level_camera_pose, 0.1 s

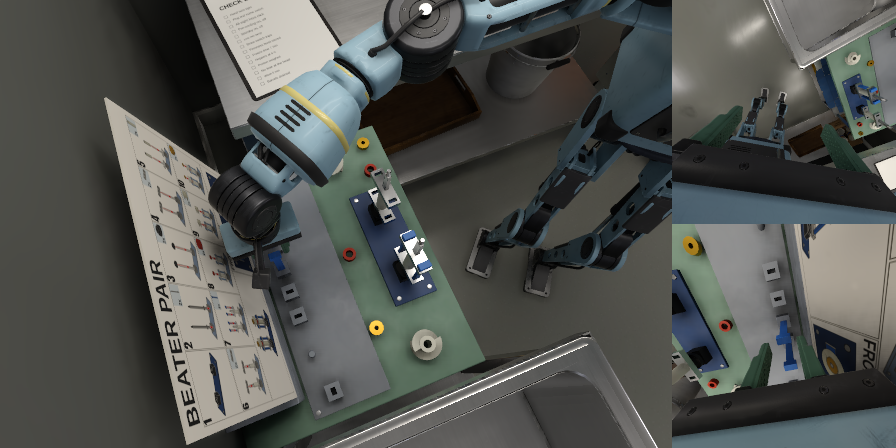R -121 706 205, 1 100 -2, -93 0 -36, 36. L 484 373 104, 0 100 0, -94 0 34, 110. Base. Camera 1629, -1 94 34, 100 1 0
R470677301501600498407500464036 L621593276500600500406500534110 B500500500

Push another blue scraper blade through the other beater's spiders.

R470681301501600498406500465036
